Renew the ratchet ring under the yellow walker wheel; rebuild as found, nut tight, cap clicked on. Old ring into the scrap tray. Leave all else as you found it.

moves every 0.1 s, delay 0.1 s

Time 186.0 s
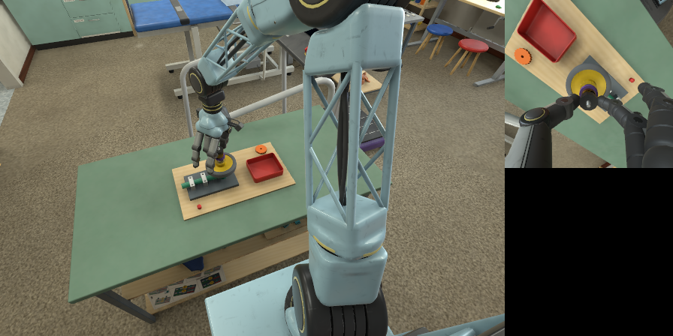C550 R471657407500600499459500409027t500473676i530594676m500524678r470594676e530515341 E480550

R500500500500450500500
R500500501500450500500
R500500501500450500500
R500500500500453500500
R500498500500470500500
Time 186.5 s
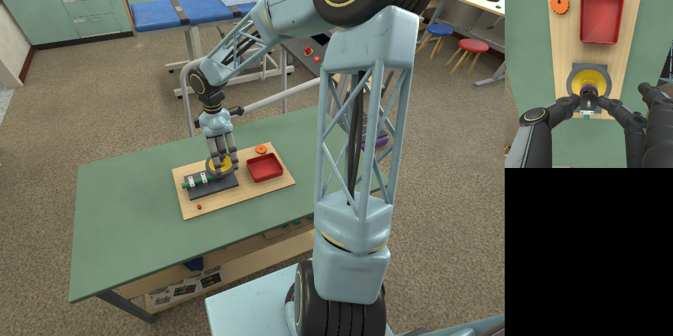C550 R471657408500600500545500411027t500473676i530594676m500524678r470594676e539518346 E480550

R500496500500488500500e511502503
R500492500e510501500
R500491500t500506498m500490497e510500500
R500492500t500504499i500502500m500494499r500502500e508500500
R500495500t500503499i500506497m500495499r500506498e508501502
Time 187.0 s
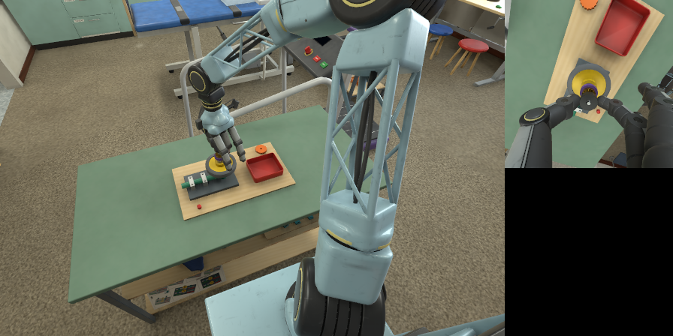C550 R471654408500600500568500426027t500473676i530594676m500524678r470594676e545519348 E480550

R500498500i500508496r500508496
Ri500508496r500508496
Ri500507497r500507496
hold
hold
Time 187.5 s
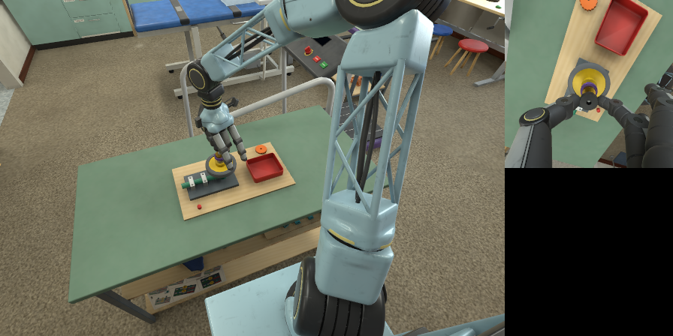C550 R471653408501600500567499426028t500473676i530604671m500524679r470604672e547520349 E480550

R500488500e509499498
R500478500i500501499r500501499e516499496
R503475504500502501500e518501499
R504483508500507501500t500504499i500500499m500493498r500500501e516504503
R506494514500522500500i500497502m500492497r500497502e505503503
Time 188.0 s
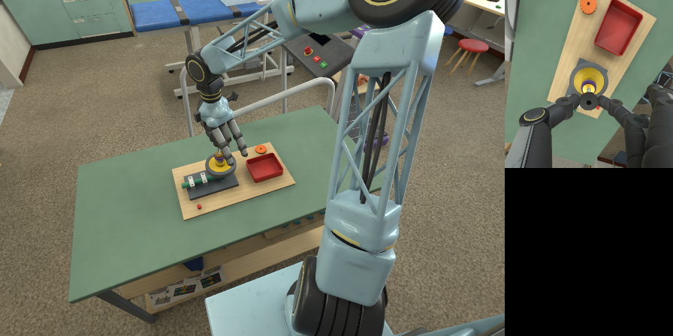C550 R472646408500600500567500426028t500473676i530607670m500524679r470606670e551520348 E480550

R508504516500537500500t500503499i500498501m500494498r500497502e492500501
R507508516499545500500t500504499m500493498
R507508516500546500500i500498501m500492498r500498501
R509509517500546500500t500506498i500496502m500491497r500496502
R508509516500546500500t500507498i500494503m500490497r500494503
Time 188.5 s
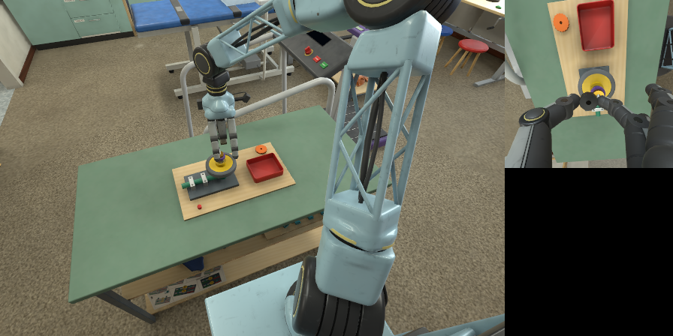C550 R475647416500600500513500401028t500473676i530604671m500524678r470604672e549520348 E480550

R508508516500547500500i500494503m500489497r500494503
R508508516500547500500t500508498i500495503r500495502
R508509516500546500500i500496502r500496502
R508510516500546500500m500488496
R507512515500546500500
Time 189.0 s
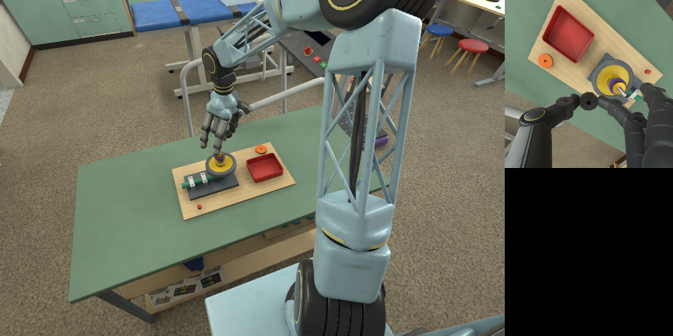C550 R479652424500600500436500423027t500474676i530597675m500524678r470596675e541520349 E480550

R507512513500547500500
R506514513500547500500
R506516512500544500500
R506524513500531500500
R507533514500517500500
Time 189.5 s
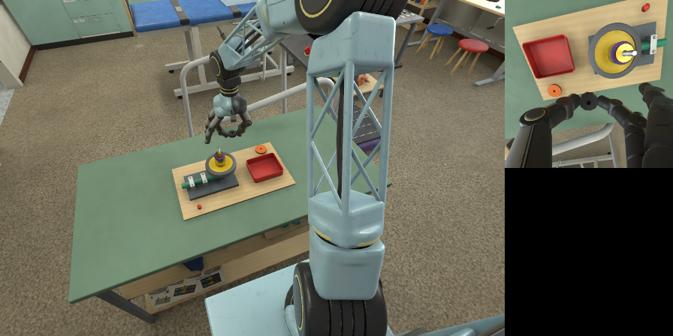C550 R483659431500600499400500495027t500474676i530595676m500524678r470595676e533522352 E480550

R507547512500507500500
R504557508
R501560503
R501555501
R500543499
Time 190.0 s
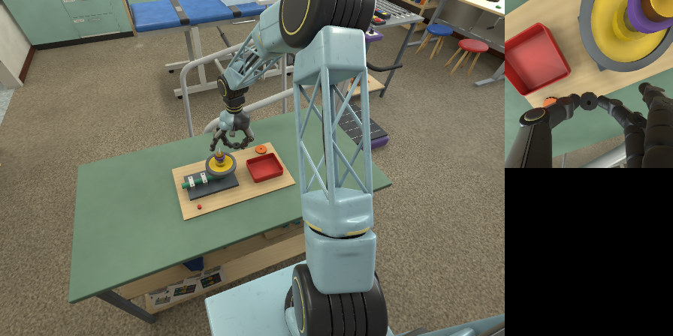C550 R485682436500600499401500511027t500474676i530595676m500524678r470595676e529534365 E480550

R500529499
R500516499
R500508500
R500504500t500504499m500492498
R500505500t500505498m500491497
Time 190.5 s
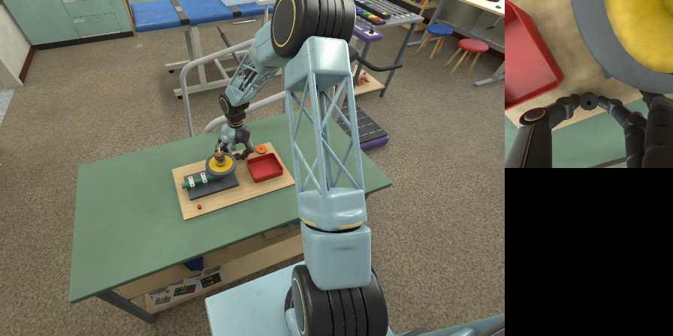C550 R485696436500600500401500511027t500474675i530595676m500524678r470595676e527541372 E480550

Rt500506498m500490497
Rt500507498m500488497
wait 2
R500504500t500504499m500494498
Rt500501500m500499500
Rt500499500m500501500
hold
R500503500t500498500m500501500
Rt500498500m500502500
R500502500t500493500i500502499m500506500r500502499
R500499500t500488501i500515492m500512501r500515492
R500489500t500486502i500517491m500513501r500517491
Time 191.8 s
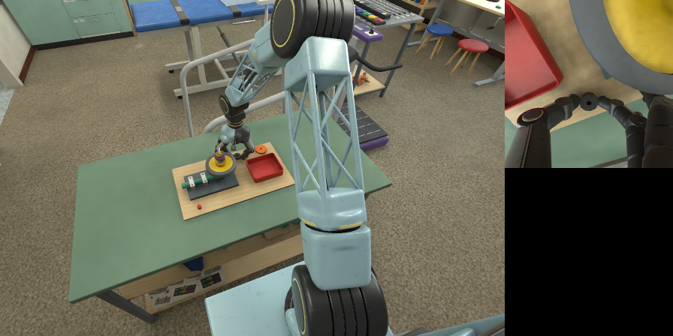C550 R485696436500600500401500511031t500472674i530595676m500526677r470595676e527541372 E480550

R500476500t500490501i500516490m500510500r500516490
R500459499t500498501i500515489m500502500r500515489
R500447499t500502500i500512491m500498500r500512490
R499441497t500503500i500509493m500497500r500509493
R498440495
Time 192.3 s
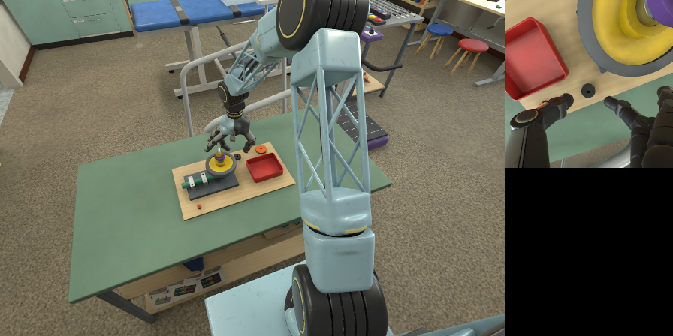C550 R485682436499600500401499511053t500461676i530620661m500537678r470620661e529533364 E480550

R495447490500497499500r500502498
R494456486500491499500i500501499
R492468483499477500500r500501499
R492476483499464500500r500503497
R491483482499456500500r500503497
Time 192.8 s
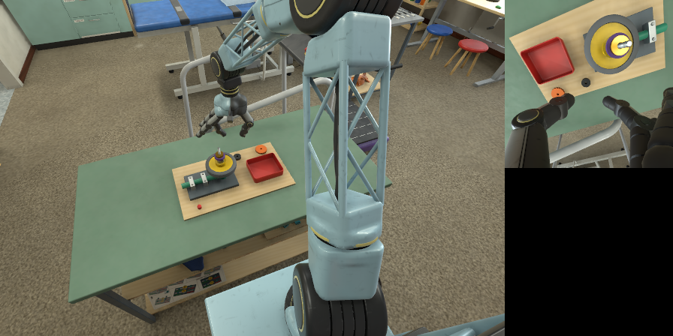C550 R483657430500600501400500496050t500462676i530624657m500536678r470621660e533521350 E480550

R490485481500454499500r500504496
R490488479500454500500r500503497
R490490478500455500500
R489491477500455500500
R488492477500455500500r500503497
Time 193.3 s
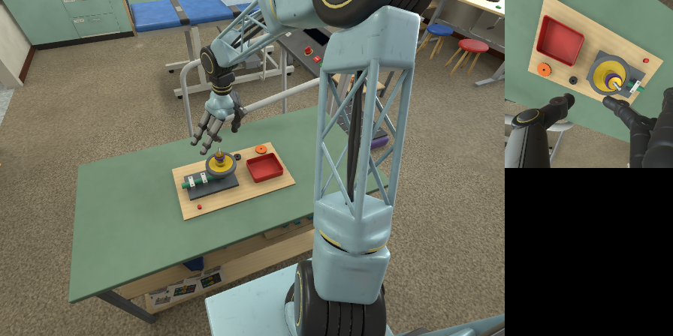C550 R478649420500600500433500426050t500462676i530624657m500536678r470620661e539517345 E480550

R489492477500456500500
R490493478500460500500
R492498483500474500500r500503497
R494504489499489500500
R497506495r500503497
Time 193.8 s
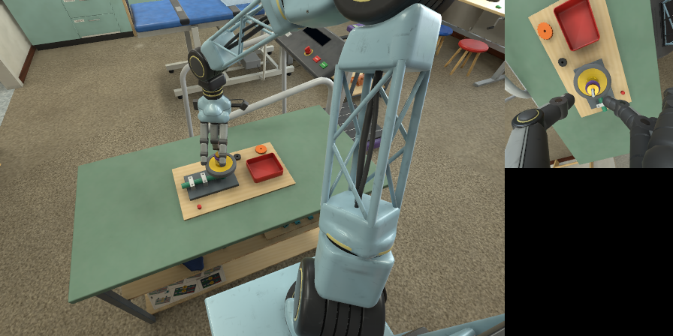C550 R472646409500600501497501400050t500462676i530624657m500536678r470619662e543515342 E480550

R499503497r500507494
hold
R500500499r500508493
Rr500503497
hold
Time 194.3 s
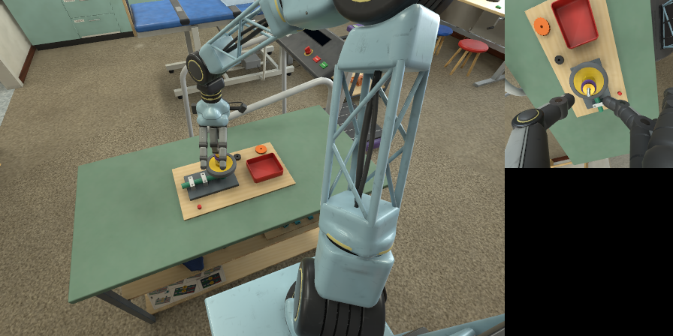C550 R472648408500600500498500400050t500462676i530624657m500536678r470624658e543516342 E480550

hold
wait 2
Rt500498501i500499501m500502501r500498501
Rt500484505i500491508m500515504r500491508
Rt500464505i500479515m500535504r500479515
Rt500453500i500471518m500541501r500471518
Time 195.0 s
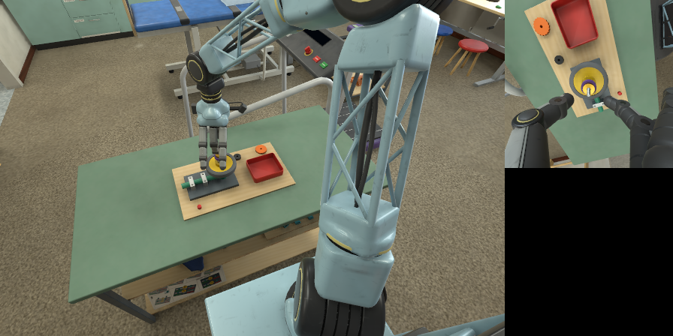C550 R472648408500600500498500400059t500458678i530623659m500540680r470622659e543516342 E480550

Ri500475514m500538496r500475514
Rm500523495
Rt500487496
Rt500492497
Rt500495498i500499500
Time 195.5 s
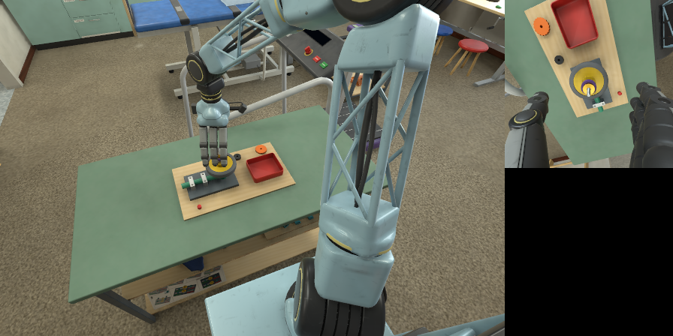C550 R472648408500600500498500400152t500412678i530592678m500589679r470592678e543516342 E480550

R500506500t500502499i500496500m500497500r500496500
R500515500t500506499i500493499m500495500r500492500
R500528501t500509500i500491500m500495500r500490500
R500540501t500503499i500497499m500496499r500496499
R500546500t500502500i500497500m500496500r500498500
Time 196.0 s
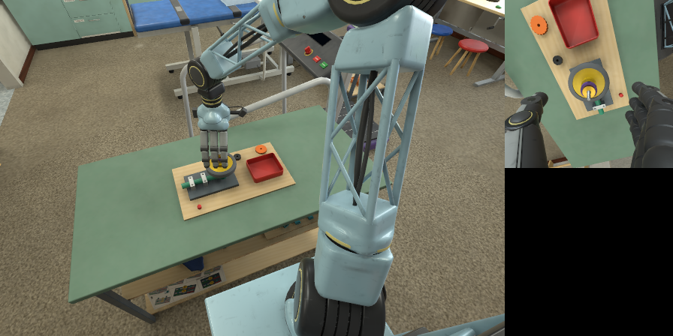C550 R472653408500600500498500400147t500414676i530583678m500585678r470583679e543518346 E480550

R500547500t500499500i500501500m500501500r500501500
R500540500t500503502i500497501m500499501r500497501
R500529500t500500499i500499500m500498500r500499500
R500516500501500500500t500501500i500501500m500499500r500501500
R500507499t500506501i500498500m500497500r500498500
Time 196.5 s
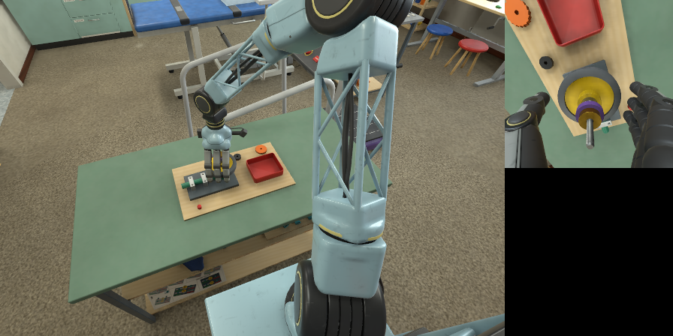C550 R472674408500600499498499400142t500417677i530580679m500582679r470580679e539526357 E480550

R500502500t500500499i500500499m500500499r500500499
Rt500503500i500499500m500499500r500499500
R500500500t500508501i500496501m500496501r500496501
Rt500499499i500501500m500501500r500501500
R500500500t500497499m500501500
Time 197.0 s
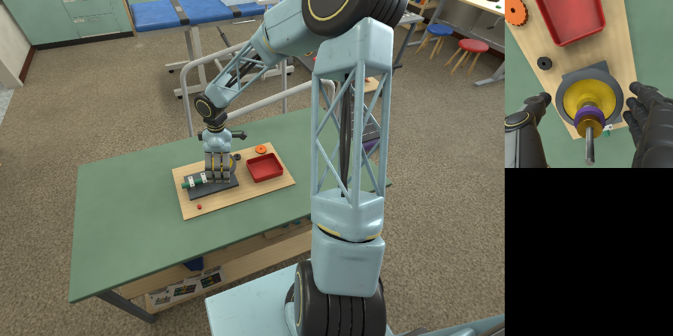C550 R472676408500600500498500400135t500421677i530579679m500579678r470579679e538527358 E480550

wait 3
Rt500502500i500499500m500499500r500499500
Rt500505500i500496500m500496500r500496500
Rt500505500
Ri500496500m500496500r500496500
Ri500496500m500496500r500496500
Rt500501500i500496500r500496500
